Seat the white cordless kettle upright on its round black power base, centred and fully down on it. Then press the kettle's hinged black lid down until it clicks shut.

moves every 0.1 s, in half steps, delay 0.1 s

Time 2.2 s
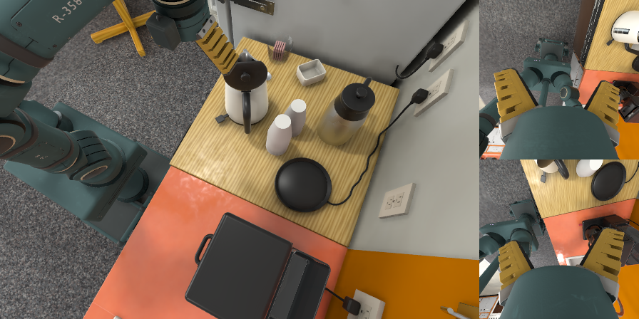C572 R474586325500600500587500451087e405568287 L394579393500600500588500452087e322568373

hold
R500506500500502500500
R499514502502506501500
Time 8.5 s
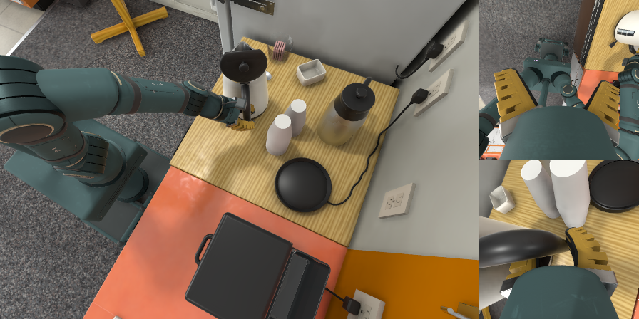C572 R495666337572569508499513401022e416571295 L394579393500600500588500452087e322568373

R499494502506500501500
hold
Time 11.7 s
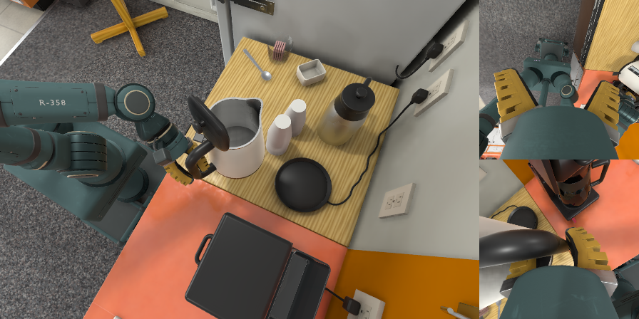C572 R464638288547572449419512443022e369566289 L394579393500600500588500452087e322568373

R541490474502524496500e556494513
R560500475502522496500e578498511
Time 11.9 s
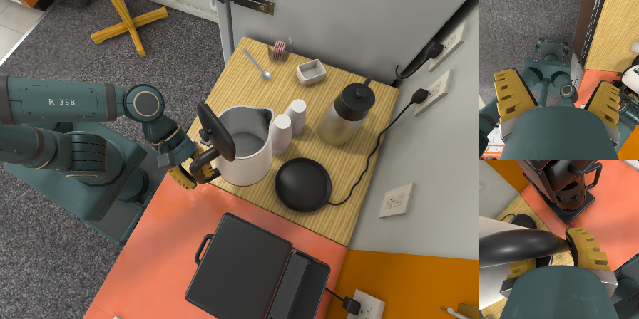C572 R467637284542572444414512451022e373565290 L394579393500600500588500452087e322568373

R578510475503520495500
R589522476
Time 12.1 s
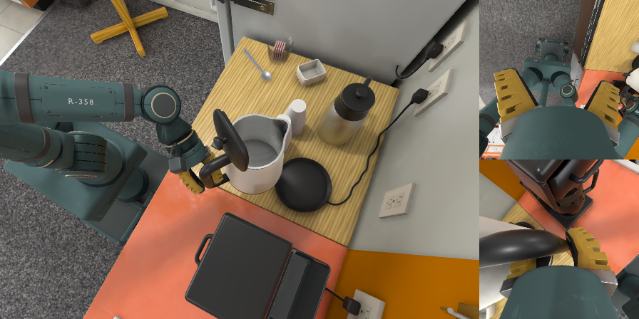C572 R471637282537572441410511457022e382564291 L394579393500600500588500452087e322568373

R592532480503498495500
R588544483503490495500
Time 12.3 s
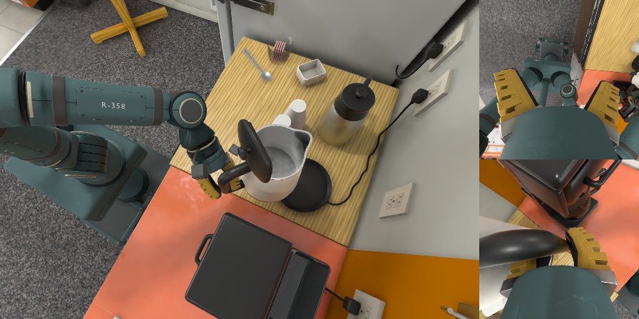C572 R483640278532572439407511464022e394565292 L395579393500600500588500452087e322568373

R581550483504482493500
R579556482504476493500
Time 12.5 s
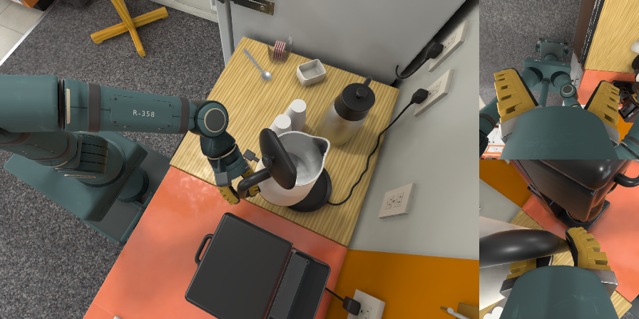C572 R491644277533572439408511463022e404567292 L395579393500600500588500452087e322568373

R574558484503474495500
R562556489503474495500
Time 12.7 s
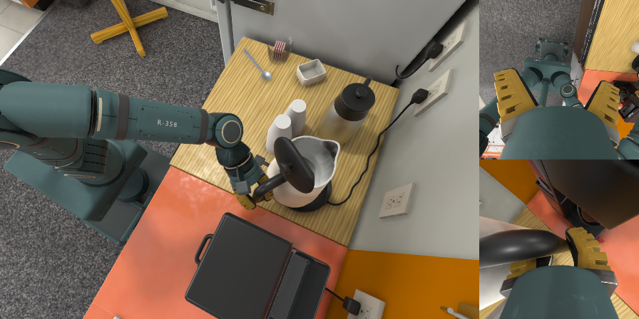C572 R502652274539572443412512455022e413570291 L395579393500600500588500452087e322568373

R551550493504476493500
R536542496505482494500
